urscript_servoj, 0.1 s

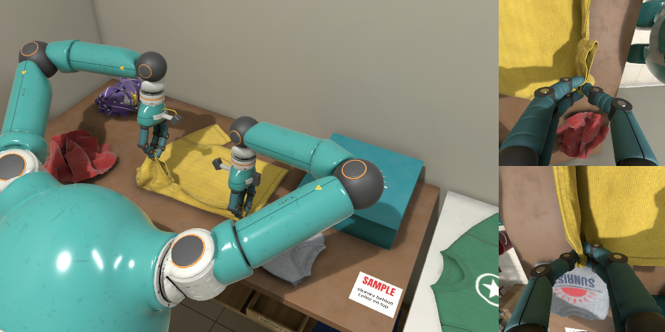R joints 136 75 -92 127 113 -81 77, 386 -154 37, -13 0 -99, 99 1 -13, 0, tips 0 -9 146, 12 3 148, -12 5 147. L joints 138 67 -80 115 -56 94 -101, 393 114 117, -21 0 -98, -98 0 21, 0, tips 0 7 146, 12 -5 147, -12 -3 148. Torso joints 306. Base. Camera -275 -545 897, 64 35 -68, 48 -88 0
servoj([2.3690, 1.3066, -1.5976, 2.2188, 1.9706, -1.4158, 1.3419]) # right
rq_move(255) # right
set_thumb([0.000, -0.009, 0.146]) # right
set_index([0.012, 0.003, 0.148]) # right
set_middle([-0.012, 0.005, 0.147]) # right
servoj([2.4046, 1.1723, -1.3975, 2.0067, -0.9702, 1.6329, -1.7673]) # left
rq_move(255) # left
set_thumb([0.000, 0.007, 0.146]) # left
set_index([0.012, -0.005, 0.147]) # left
set_middle([-0.012, -0.003, 0.148]) # left
set_torso([0.306])
set_base([0.000, 0.000, 0.0000])

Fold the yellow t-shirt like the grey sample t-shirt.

servoj([2.3498, 1.2865, -1.5959, 2.1474, 2.0291, -1.4464, 1.2830]) # right
set_thumb([0.000, 0.010, 0.137]) # right
set_index([0.012, -0.012, 0.140]) # right
set_middle([-0.012, -0.009, 0.140]) # right
servoj([2.3683, 1.1368, -1.4056, 1.9074, -0.9863, 1.6594, -1.8334]) # left
set_thumb([0.000, -0.012, 0.137]) # left
set_index([0.012, 0.010, 0.141]) # left
set_middle([-0.012, 0.013, 0.140]) # left
set_base([0.000, 0.000, 0.0001])
